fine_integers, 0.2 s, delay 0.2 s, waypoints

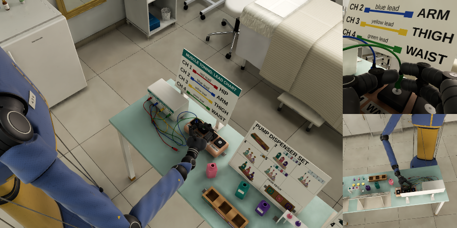R 907 -82 912, 71 71 -2, 70 -70 15, 1, tips 0 -13 159, 15 10 160, -15 12 161. Base. Camera 344 -920 2337, 24 55 -80, 92 -39 0
90673,-8210,91228,-17617,-8869,-18391,102,0,-1297,15908,1517,952,16038,-1517,1158,16105,0,0,0

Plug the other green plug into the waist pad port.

90598,-8243,90869,-17677,-8679,-18392,0,0,606,14610,1517,-548,15137,-1517,-542,15105,-9,7,-3
